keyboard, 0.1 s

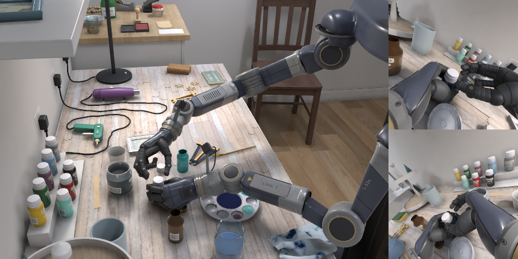R -96 679 865, 19 47 -86, -97 -6 -24, 41, tips 16 19 124, 24 74 125, 6 74 125, -10 40 66, -21 39 59. L -109 733 858, -74 41 53, 61 9 79, 0, tips 19 -40 121, 25 -52 121, 6 -50 123, -11 -44 55, -22 -42 51. Camera 768, 1 53 85, 100 -2 0

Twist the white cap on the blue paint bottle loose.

R> d2 f3 s5 j1 x1 L> index 1 -2 1
